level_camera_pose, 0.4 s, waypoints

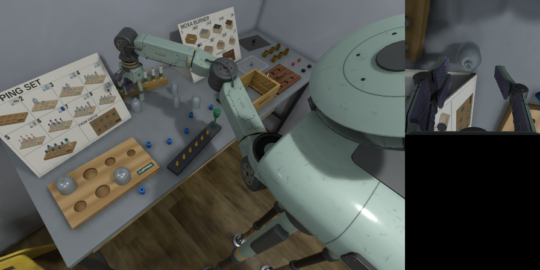R -221 681 737, 0 100 -1, 82 0 -57, 62. Base. Camera 1610, 9 79 61, 99 -11 0
R445670434500600499582500443062 B500500500

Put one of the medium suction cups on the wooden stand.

R443688435500600500582500443062
